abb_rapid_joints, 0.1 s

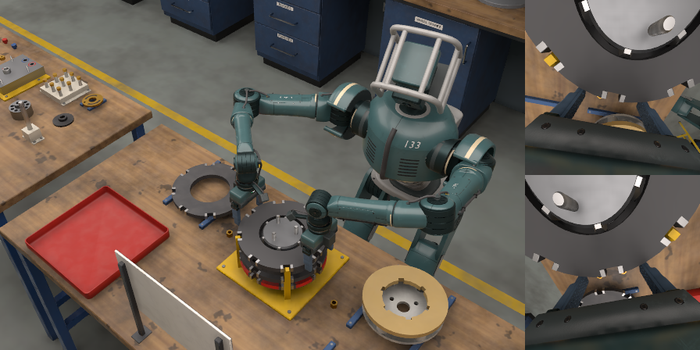R joints 95 56 -92 102 -87 93 136, 461 -281 150, -1 -3 -100, 100 -1 -1, 91. L joints 105 9 -105 84 -75 81 162, 462 -8 148, 0 4 -100, -100 0 0, 91. Torso joints 357. Base. Camera 1380 627 1490, -54 -50 -68, -65 76 -3
T_ROB_R: MoveAbsJ [95.4,56.3,-92.2,102.0,-87.2,93.1,136.1], vmax, fine, tool0;
T_ROB_R: g_MoveTo 90.7;
T_ROB_L: MoveAbsJ [104.9,9.2,-105.0,84.5,-74.6,81.4,162.0], vmax, fine, tool0;
T_ROB_L: g_MoveTo 90.8;
Set_torso [357.1];
Set_base [0.0,0.0,0.0];

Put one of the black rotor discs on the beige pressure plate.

T_ROB_R: MoveAbsJ [99.2,54.4,-89.1,101.3,-82.9,97.4,137.4], vmax, fine, tool0;
T_ROB_R: g_MoveTo 90.5;
T_ROB_L: MoveAbsJ [108.6,10.2,-101.6,84.4,-71.3,84.3,161.6], vmax, fine, tool0;
T_ROB_L: g_MoveTo 90.4;
Set_torso [358.0];
Set_base [-0.2,0.0,0.0];
